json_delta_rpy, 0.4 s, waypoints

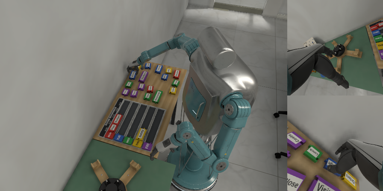R 338 -625 88, 2 -1 -100, 80 -60 2, 29, tips 15 21 124, 13 87 124, 6 43 74. L 401 237 291, 0 0 -100, -100 0 0, 96, tips 15 12 123, 21 -106 124, 4 -106 125. Base. Camera 656 803 1450, -18 -64 -75, -96 29 -2

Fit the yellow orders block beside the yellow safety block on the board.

{"right": {"position": {"x": -1.7, "y": 1.5, "z": -0.5}, "rotation": {"roll": 0.1, "pitch": 0.6, "yaw": 0.0}, "grip": 0.23, "thumb": {"thumb_x": -0.5, "thumb_y": 0.0, "thumb_z": 0.0}, "index": {"index_x": 2.5, "index_y": -14.0, "index_z": 1.6}, "middle": {"middle_x": 0.0, "middle_y": 0.1, "middle_z": -0.8}}, "left": {"position": {"x": 0.6, "y": -0.3, "z": -0.3}}, "base": {"forward": -0.2, "left": 0.1, "turn_left": 0.0}}
